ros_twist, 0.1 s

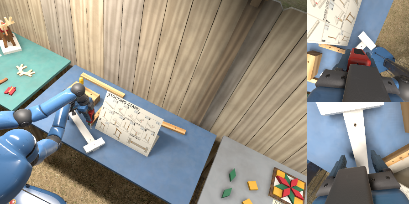R 617 -130 57, 4 -6 -100, 80 -60 7, 77. L 532 -307 247, -1 -29 -96, -100 4 0, 46. Base. Camera -281 -731 1544, 63 6 -77, 26 -95 15

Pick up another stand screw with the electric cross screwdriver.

right_twist: {linear: {x: -0.161, y: -0.037, z: -0.004}, angular: {x: -0.34, y: -0.82, z: -0.01}}
right_gripper: {position: 0.077}
left_twist: {linear: {x: 0.153, y: 0.137, z: 0.024}, angular: {x: 0.00, y: 0.02, z: 0.31}}
left_gripper: {position: 0.036}
cmd_vel: {linear: {x: 0.000, y: 0.000}, angular: {z: 0.00}}
